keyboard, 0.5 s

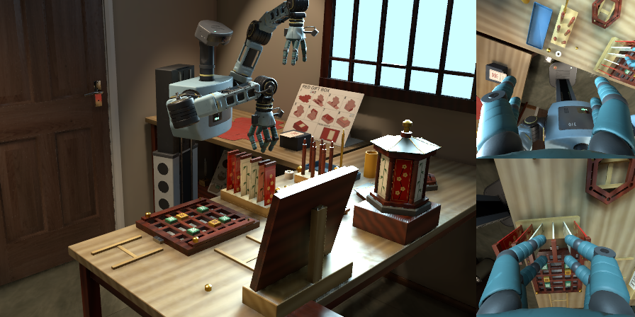R 97 533 1816, -1 100 -1, 64 0 -77, 26, tips 19 -21 131, 19 21 131, -19 22 131, -19 -21 131. L 233 262 2146, 0 100 0, -44 0 -90, 112, tips 19 66 131, 19 -66 131, -19 -66 131, -19 66 131. Base. Camera 765, 0 30 95, 100 -2 0

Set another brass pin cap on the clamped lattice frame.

R> d76 f30 w116 q22 x1 L> w1
